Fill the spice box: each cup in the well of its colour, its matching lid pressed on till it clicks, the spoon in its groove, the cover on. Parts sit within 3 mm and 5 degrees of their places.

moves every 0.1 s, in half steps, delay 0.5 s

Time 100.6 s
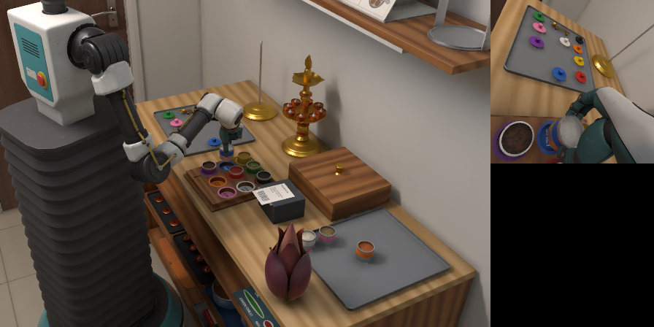C534 R490759657500600500502500600043t514517624i524574625m506574625r490543556l478542551e436725579

R498548507
R500550506
R497544503
R498532501
R498516501t503523495
R498506501499500498500
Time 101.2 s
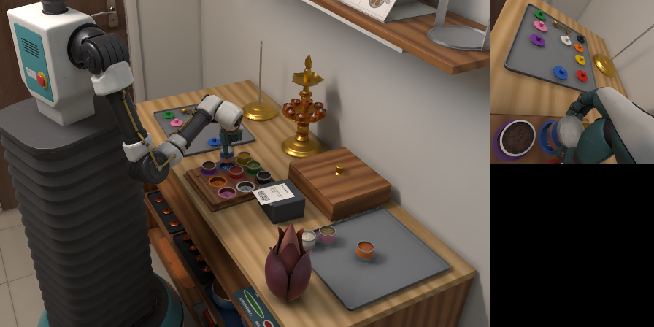C534 R490764658500600500502500600043t514517624i524574625m506574625r490543556l478542551e434726581

hold
hold
hold
hold
hold
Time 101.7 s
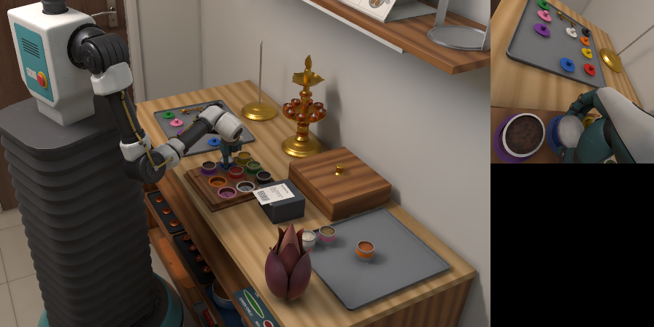C534 R490773658500600500502500600043t515517624i524574625m506574625r490543556l478542551e432727582

hold
R501496502
hold
R498496501
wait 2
R498498501t500512498i499495499m500494498
R498500501t499500500i500499500m500499500
R498498501t500498500i500502500m500502500
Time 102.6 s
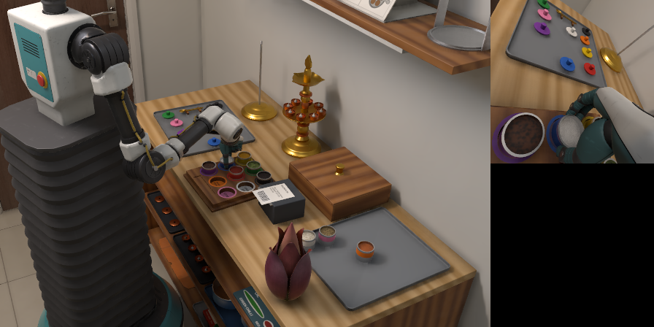C534 R490773658500600500502500600043t516517624i524574625m506574625r490543556l478542551e432727583

R498492501t500496500i500504500m500504500
R500476500t500491500i500511500m500511500r500499502l500499501
R501456502i500510500m500511500r500497503l500499504
R509430498500502500500t500495500m500507500r500498506l500499503
R520414496500508500500i500502500r500499504l501499506
R544410486500518500500t500501500r500500503
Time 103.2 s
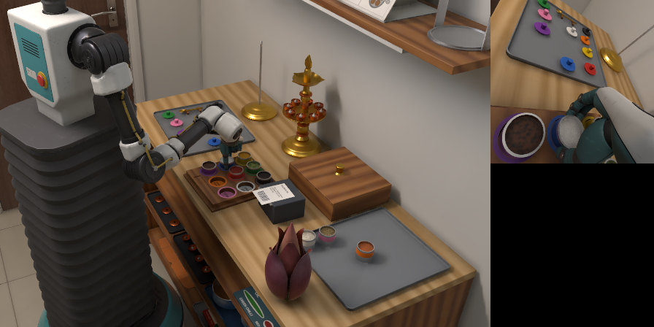C534 R490773659500600500502500600047t515514625i524575625m506576625r490543556l478542551e432727583

R567416476500528500500r500500502
R586438468500536500500r500500502l500500502
R594460461500540500500r500500502
R592482457500542500500r500500502
R590492454500542500500r500500502
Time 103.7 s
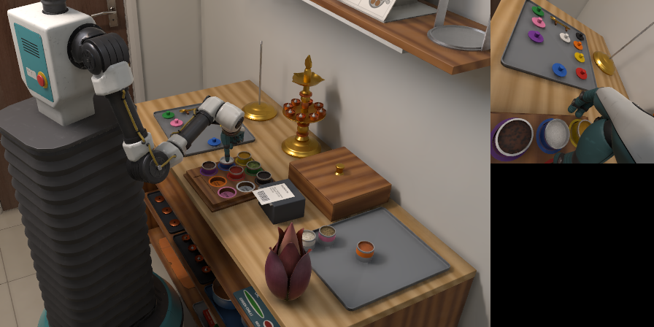C534 R493759658500600500505500600064t515507625i524586625m506586625r490540561l478540556e440724578

R584498451500542500500r500500502
R582498448499542498500
R578498443500542497500
R574496441500542497500l500499501
R570498437499542498500
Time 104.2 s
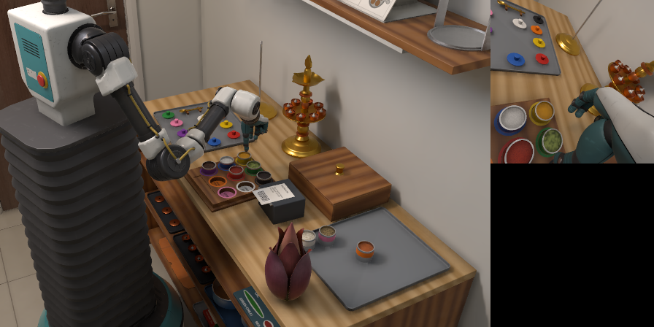C534 R514748649500600500536500593064t515507625i524586625m506586625r490540564l478540559e454714569

R566498435499542498500
R562498431499542498500
R558496429500542500500
R554496424500542500500
R551496421499542498500
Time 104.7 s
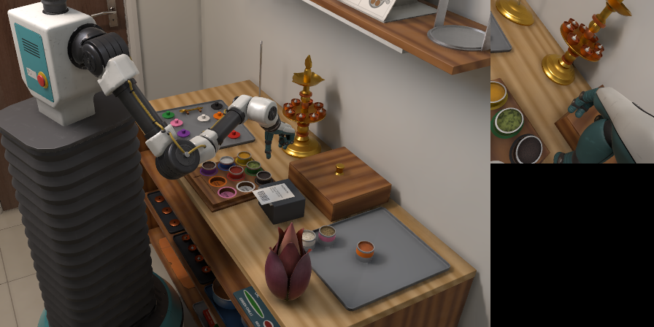C534 R535748635500600500567500574064t515507625i524586625m506586625r490540566l478539560e460707563

R547498420499542498500
R543498415499542498500
R539496413500542500500
R535496409500542500500
R532498406499542498500
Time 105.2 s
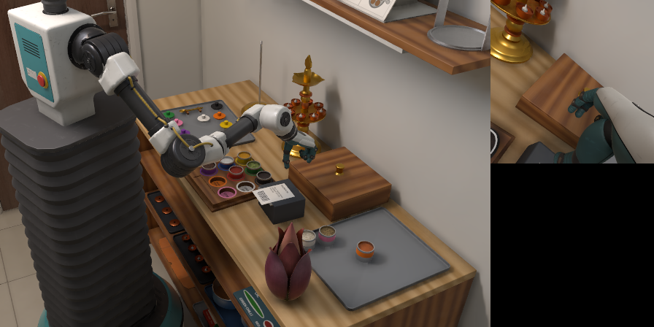C534 R550748618500600500589500546064t515507625i524586625m506586625r490540566l478539560e464701557

R527504403497542500500
R523512401499542498500
R520526401500540500500
R515548408500536500500
R511560421500532500500
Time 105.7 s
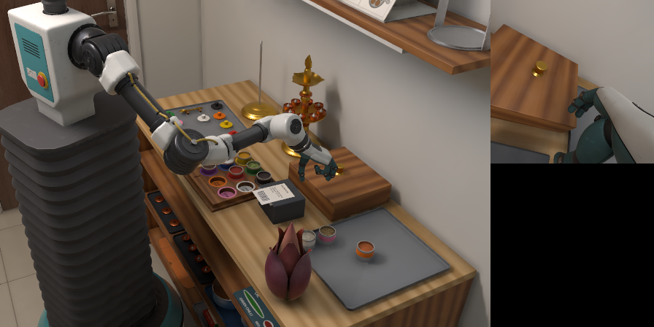C534 R561748596500600501599500511064t515507625i524586625m506586625r490540566l478539560e467693551

R502560451499520498500
R499546477497510500500
R497524497
R498506501
hold
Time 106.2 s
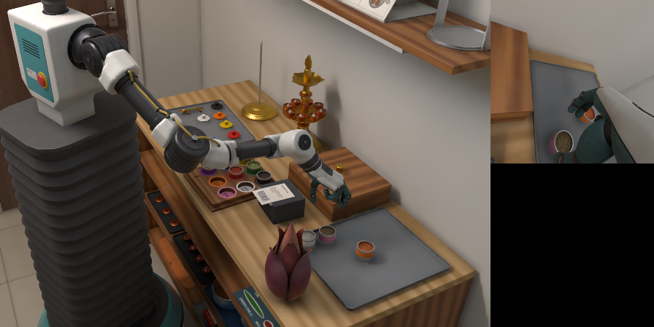C534 R568755572500600501597500478064t515507625i524586625m506586625r490540566l478539560e467694552

hold
hold
hold
hold
hold
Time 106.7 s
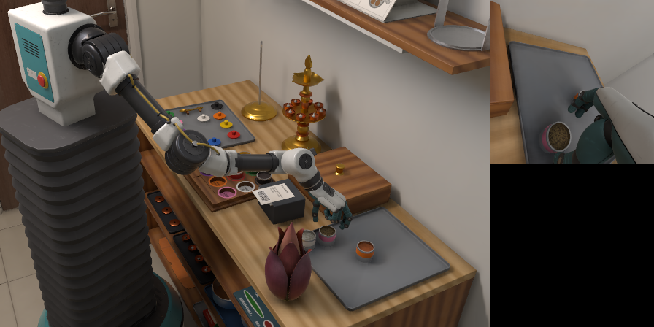C534 R568764567500600500596500471064t515507625i524586625m506586625r490540566l478539560e466698557

R496494501
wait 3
R497510500
R497524500
R496536501
R497538503
R497534503
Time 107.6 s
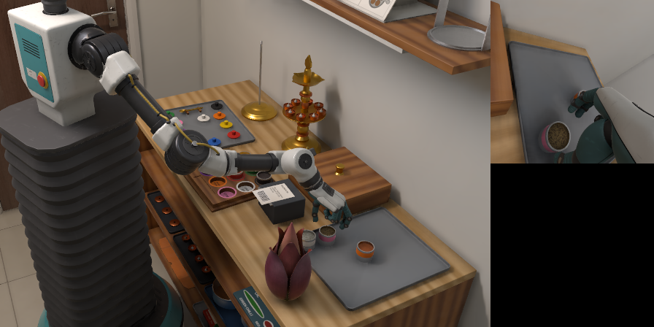C534 R568764567500600499596500471064t515507625i524586625m506586625r490540566l478539560e466698556

R497526503502500499500
R497512500
hold
hold
hold
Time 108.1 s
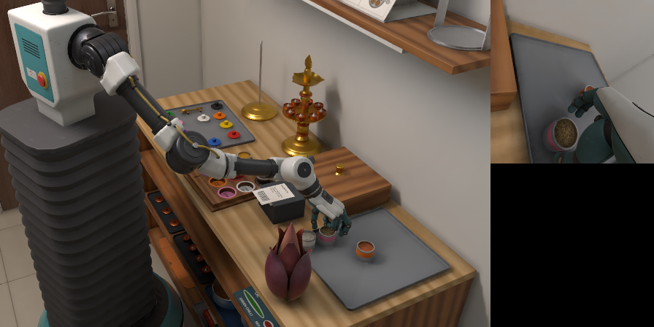C534 R568772567499600500596500471064t515507625i524586625m506586625r490540566l478539560e466702563

Rt500504500i500495500m500495500
hold
Rt500504500i500495500m500495500
Rt500504500i500495500m500495500
Rt500504500i500495500m500495500
Rt500504500i500495500m500495500
Rt500504500i500495500m500495500
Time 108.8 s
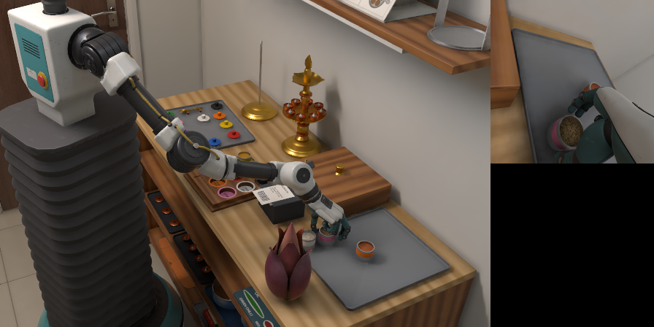C534 R568774567500600500596500471060t515509625i524583625m506584625r490540566l478539560e466703565

Rt500504500i500495500m500495500
Rt500500499i500499500m501500500
Rt500509499i500497499m500497499r500500499l501501499
Rt501518497i499494499m500494498r500500497l501500497
Rt502523496i499490498m499490497
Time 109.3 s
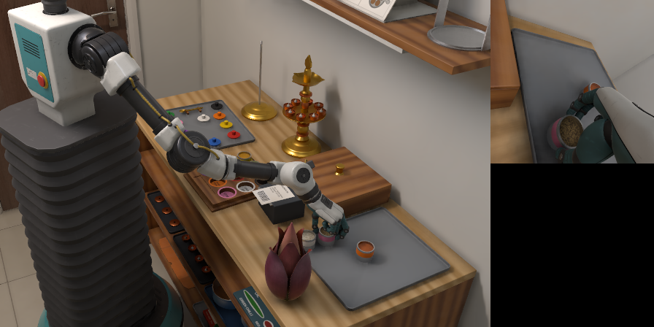C534 R568774567500600500596500471046t515514625i524575626m506576625r490540566l478539560e466703565

R497484503r500500497l501500497
R498466501t502522496i499487498m500488497r500500497l501500497
R498444501
R498430504r500500497l500500498
R493418519r500500497l500500498
R485408544500498500500
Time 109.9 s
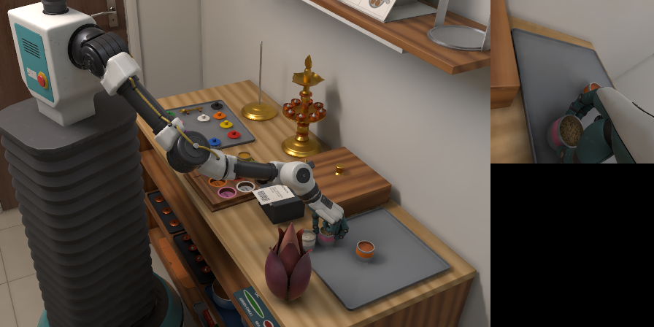C534 R568774567500600500596500471043t515517624i524575625m506575625r490540563l479539557e466703564

R475412572500494500500r500501498l500501498
R466428593500492500500
R454456603498492501500
R447478610500492500500r499501499l500501499
R437492607501490502500
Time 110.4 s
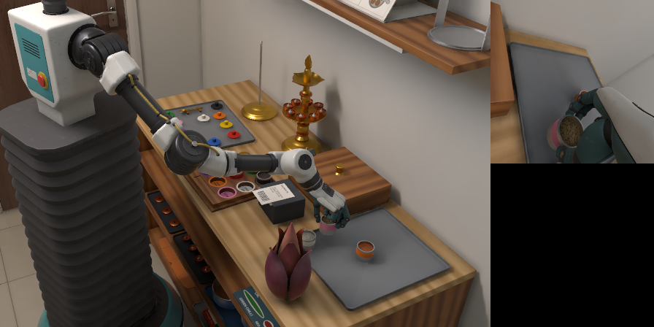C534 R567760569500600500596500471043t515516624i524574626m506574625r490540559l479539554e466695552

R429496601501490502500
R418496592500490500500r500501499l500501499
R407496586500490500500
R400498574500490500500
R393498563501488502500
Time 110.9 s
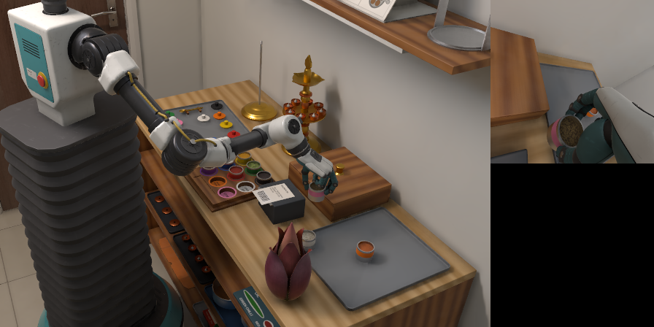C534 R557748592501600500597499477043t515516624i524574626m506574625r490541557l479541552e463698553

R387498550501488502500
R382498538500490503500
R379504528498490501500
R377512519498490501500
R383524511500492500500
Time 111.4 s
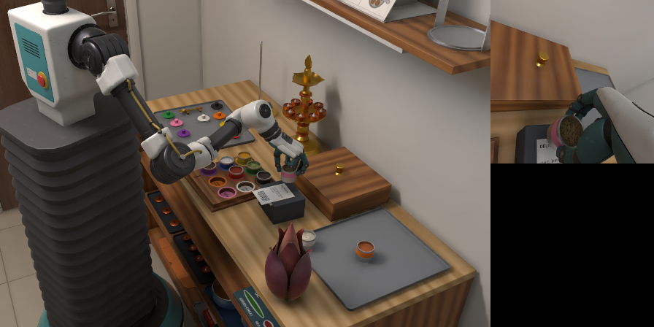C534 R535748613501600500599499485043t515516624i524574626m506574625r490542556l478542551e452712559

R393538502501494502500
R418546500501494502500
R449544499
R477532501
R491516502
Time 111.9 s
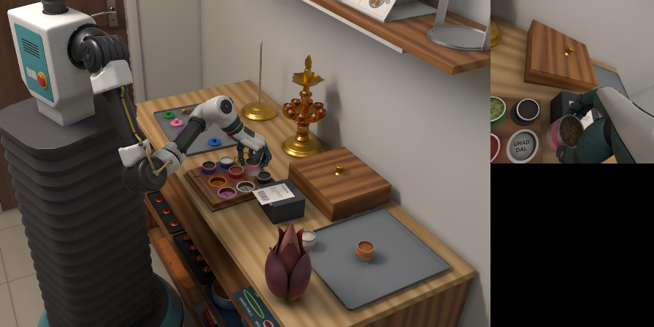C534 R506749620501600500600499494043t515516624i524574626m506574625r490542556l478542551e427723562

hold
hold
hold
hold
R500498503
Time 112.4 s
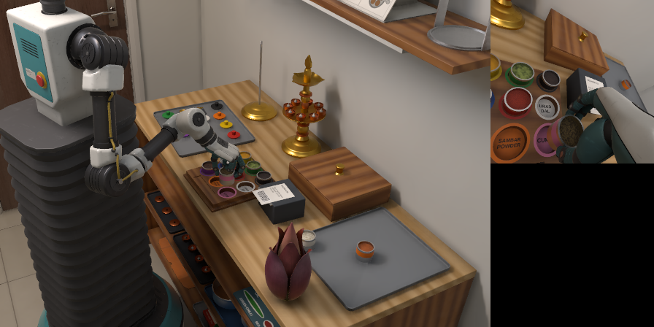C534 R491759619500600500600500497043t515516624i524574626m506574625r490542556l478542551e410725564

R501498504
hold
R501498504
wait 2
Rt503523496r500501499
R500506503
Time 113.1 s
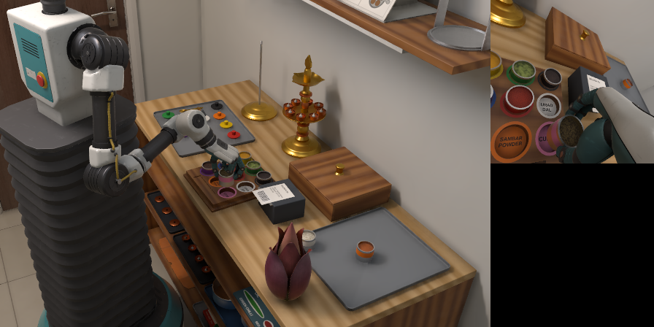C534 R491759619500600500600500497043t515516624i524574626m506574625r490542556l478542551e410725564

R500522503
R500540500
R500552500
R498550501
R500542503
R500526503
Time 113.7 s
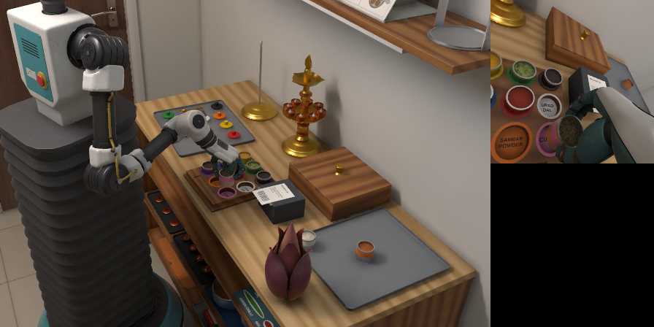C534 R491761619500600500600500497043t516516625i524574626m506574625r490543556l478542551e409725565

hold
hold
hold
R498498501t501512499i499494499m500495499
R500500503t499500500i500499500m500499500
